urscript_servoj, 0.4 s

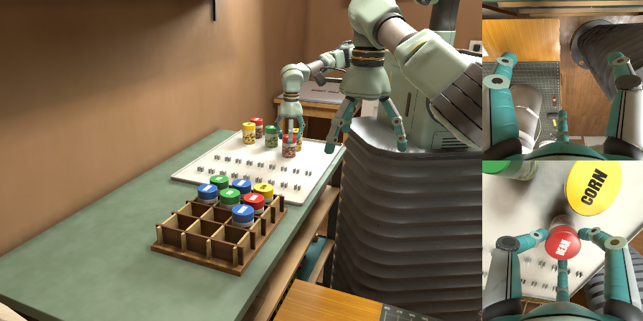R joints 67 95 -81 122 -123 92 37, 294 -485 83, 0 0 -100, -80 61 0, 54, tips 0 -34 147, 31 18 147, -30 17 147. L joints 109 58 -69 133 -109 138 -60, 303 255 328, 0 0 -100, 0 -100 0, 142, tips 0 82 147, 71 -41 147, -71 -41 147. Torso joints 355. Base. Camera 601 1011 594, -7 -93 -37, -100 8 0
servoj([1.1722, 1.6634, -1.4146, 2.1309, -2.1491, 1.6081, 0.6544]) # right
rq_move(158) # right
set_thumb([0.000, -0.034, 0.147]) # right
set_index([0.031, 0.018, 0.147]) # right
set_middle([-0.030, 0.017, 0.147]) # right
servoj([1.9080, 1.0047, -1.2122, 2.3212, -1.8962, 2.4157, -1.0437]) # left
rq_move(0) # left
set_thumb([0.000, 0.082, 0.147]) # left
set_index([0.071, -0.041, 0.147]) # left
set_middle([-0.071, -0.041, 0.147]) # left
set_torso([0.355])
set_base([0.000, 0.000, 0.0000])

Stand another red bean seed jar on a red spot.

servoj([1.1697, 1.6626, -1.4177, 2.1298, -2.1498, 1.6001, 0.6582]) # right
rq_move(193) # right
set_thumb([0.000, -0.008, 0.136]) # right
set_index([-0.001, 0.000, 0.130]) # right
set_middle([0.002, -0.001, 0.130]) # right
